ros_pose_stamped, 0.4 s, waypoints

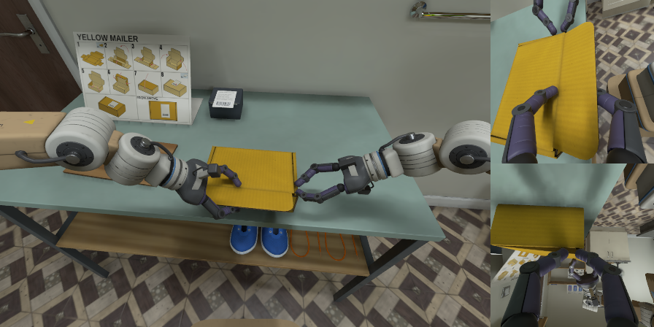R 423 -135 89, 9 82 -57, -99 11 0, 10, tips 0 -14 146, 0 12 146. L 399 23 92, 18 -69 -70, -96 3 -27, 44, tips 0 29 146, 0 -31 147. Base. Head 0 47. Camera 106 -1 519, 68 0 -73, 0 -100 0
right_pose: {position: {x: 0.4232, y: -0.1354, z: 0.0891}, orientation: {x: -0.590, y: 0.661, z: 0.309, w: 0.346}}
right_gripper: {position: 0.0098}
right_thumb: {thumb_x: 0.0000, thumb_y: -0.0142, thumb_z: 0.1458}
right_index: {index_x: 0.0000, index_y: 0.0122, index_z: 0.1458}
left_pose: {position: {x: 0.3985, y: 0.0225, z: 0.0918}, orientation: {x: 0.606, y: -0.696, z: 0.344, w: 0.172}}
left_gripper: {position: 0.0440}
left_thumb: {thumb_x: 0.0000, thumb_y: 0.0293, thumb_z: 0.1459}
left_index: {index_x: 0.0000, index_y: -0.0313, index_z: 0.1471}
base: {forward: 0.0000, left: 0.0000, turn_left: 0.000}
head: {pan: -0.001, tilt: 0.822}

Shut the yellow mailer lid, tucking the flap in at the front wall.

right_pose: {position: {x: 0.4232, y: -0.1354, z: 0.0791}, orientation: {x: -0.591, y: 0.661, z: 0.308, w: 0.346}}
right_gripper: {position: 0.0148}
right_thumb: {thumb_x: 0.0000, thumb_y: -0.0167, thumb_z: 0.1462}
right_index: {index_x: 0.0000, index_y: 0.0139, index_z: 0.1457}
left_pose: {position: {x: 0.3981, y: 0.0219, z: 0.0920}, orientation: {x: 0.606, y: -0.697, z: 0.342, w: 0.171}}
left_gripper: {position: 0.0399}
left_thumb: {thumb_x: 0.0000, thumb_y: 0.0273, thumb_z: 0.1458}
left_index: {index_x: 0.0000, index_y: -0.0272, index_z: 0.1460}
base: {forward: -0.0003, left: 0.0000, turn_left: 0.000}
head: {pan: 0.001, tilt: 0.821}
